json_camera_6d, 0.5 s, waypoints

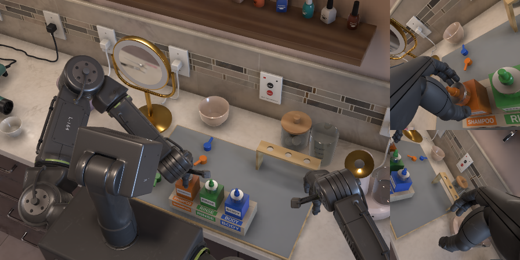R 268 159 1251, 6 66 75, -5 -75 66, 46, tips 12 10 104, 20 68 105, 5 69 106, -8 34 55, -18 33 50. L -22 126 1497, 6 66 75, -7 75 -66, 44, tips 13 -11 105, 20 -68 105, 5 -68 105, -8 -34 55, -18 -33 50. Base. Camera 2192, -6 -66 -75
{"right": {"position": [0.268, 0.159, 1.251], "rotation": [-0.997, 0.073, 0.014, -0.046, -0.750, 0.659], "gripper": 0.046, "thumb": [0.012, 0.010, 0.104], "index": [0.020, 0.068, 0.105], "middle": [0.005, 0.069, 0.106], "ring": [-0.008, 0.034, 0.055], "little": [-0.018, 0.033, 0.050]}, "left": {"position": [-0.022, 0.126, 1.497], "rotation": [0.996, 0.007, -0.091, -0.066, 0.749, -0.659], "gripper": 0.044, "thumb": [0.013, -0.011, 0.105], "index": [0.020, -0.068, 0.105], "middle": [0.005, -0.068, 0.105], "ring": [-0.008, -0.034, 0.055], "little": [-0.018, -0.033, 0.050]}, "base": [0.000, 0.000, 0.000]}

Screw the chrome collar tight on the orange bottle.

{"right": {"position": [0.269, 0.159, 1.251], "rotation": [-0.997, 0.073, 0.014, -0.046, -0.751, 0.659], "gripper": 0.046, "thumb": [0.012, 0.010, 0.104], "index": [0.020, 0.069, 0.105], "middle": [0.005, 0.069, 0.106], "ring": [-0.008, 0.034, 0.055], "little": [-0.018, 0.033, 0.050]}, "left": {"position": [-0.022, 0.126, 1.497], "rotation": [0.991, 0.047, -0.124, -0.117, 0.747, -0.655], "gripper": 0.016, "thumb": [0.013, -0.019, 0.105], "index": [0.020, -0.058, 0.105], "middle": [0.005, -0.058, 0.105], "ring": [-0.008, -0.034, 0.055], "little": [-0.017, -0.033, 0.050]}, "base": [0.000, 0.000, 0.000]}
